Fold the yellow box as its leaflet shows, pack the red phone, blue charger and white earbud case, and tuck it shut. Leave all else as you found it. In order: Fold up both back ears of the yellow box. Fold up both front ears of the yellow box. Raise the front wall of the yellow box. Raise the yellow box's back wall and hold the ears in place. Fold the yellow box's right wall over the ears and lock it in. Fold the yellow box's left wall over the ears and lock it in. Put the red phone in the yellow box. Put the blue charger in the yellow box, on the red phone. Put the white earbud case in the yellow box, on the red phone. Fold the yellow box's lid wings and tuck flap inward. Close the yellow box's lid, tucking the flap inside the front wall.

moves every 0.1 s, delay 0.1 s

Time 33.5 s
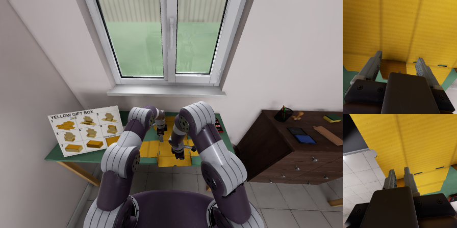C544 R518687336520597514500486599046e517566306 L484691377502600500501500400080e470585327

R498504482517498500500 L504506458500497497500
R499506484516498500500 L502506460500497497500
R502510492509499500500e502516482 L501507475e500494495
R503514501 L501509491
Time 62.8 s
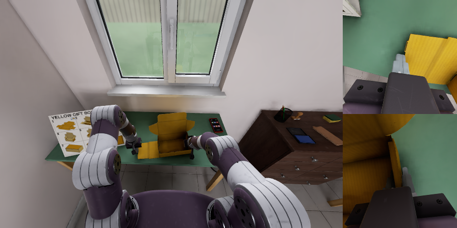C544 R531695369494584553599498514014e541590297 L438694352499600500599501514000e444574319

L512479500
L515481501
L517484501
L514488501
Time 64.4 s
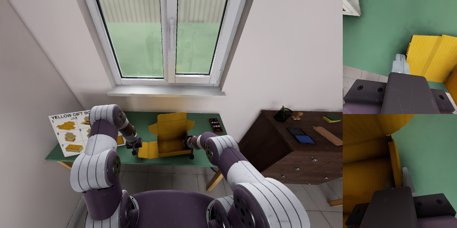C544 R531695369494585553599498514014e541590298 L440691353499600506599500514011e446571316

L517469502504500500500
L523467502504500500514
L529469503503500500500
L532474504502500500512
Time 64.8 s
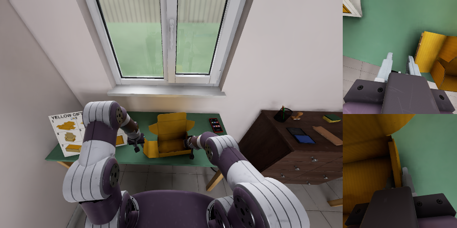C544 R531695370494584553599498514014e541590298 L448677354498599512599500514034e452561308

L533480505502500500500
L533485505503500500512
L530491504
L528497504502500499512
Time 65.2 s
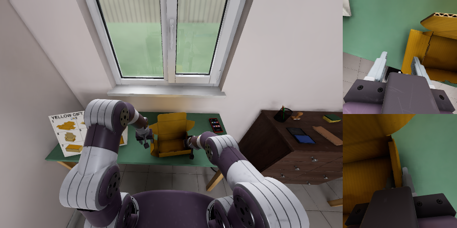C544 R531695370495584553599498514014e541590298 L462669356497599516599501514058e459558304

L527502504
L526506503
L523510503
L521515502
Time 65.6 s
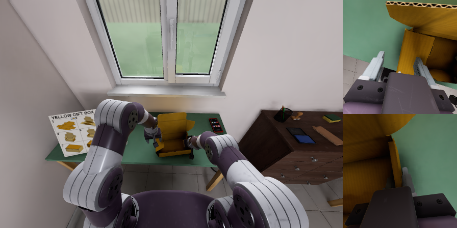C544 R531695369495584553599498513014e541590298 L474671358497599517599500514070e465560306

L518520502
L514525501500500500496
L509525500
L504524499500500500487
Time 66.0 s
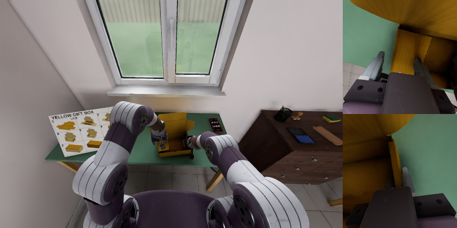C544 R531695369495584553599498513014e541590298 L481680359497599517599501515066e470568311

L499522498
L496520498501500499487
L495517498
L496517498500500500490
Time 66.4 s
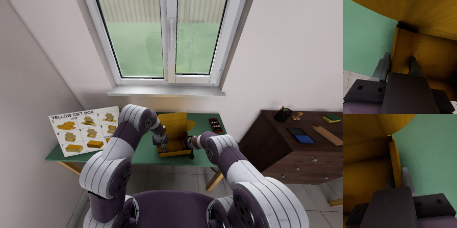C544 R531695370494585553599498514014e541590298 L481689359498598517599500514041e471573315

L495511499500500501489
L496508499500500500490
L495504499500500500490
L495501498500500500490
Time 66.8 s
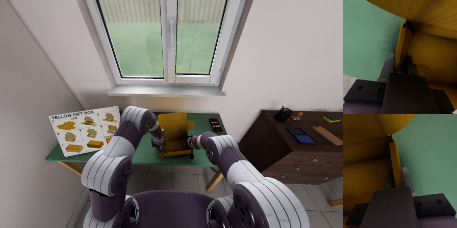C544 R531695370494585553599498514013e541590298 L478693358498599517599500514024e470575317

L496500499500500500490
L497500499500500501491
L499499499500499501492
L499499499500500501493
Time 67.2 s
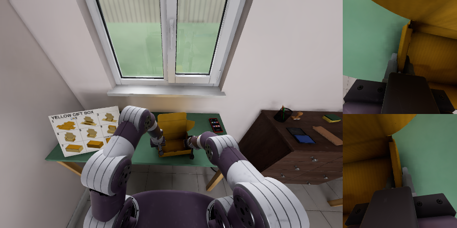C544 R531695369494584553599498514013e541590298 L477693358498599517599500514014e469575317

L500499499500500501493
L500499499500499500493
hold
hold
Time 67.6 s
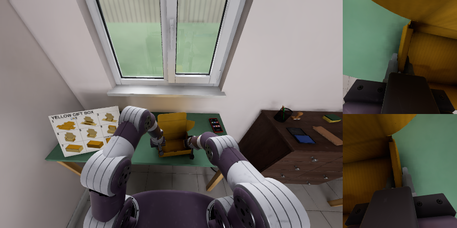C544 R531695369494584553599498514013e541590297 L477693358498599517599500514013e469575316

hold
hold
hold
hold
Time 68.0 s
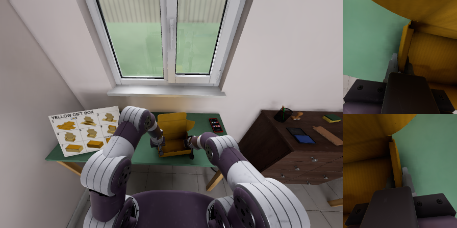C544 R531695369494584553599498514013e541590297 L477693358497599517599500514013e469575316

hold
hold
L499497504508499503515
L498496508515499506503
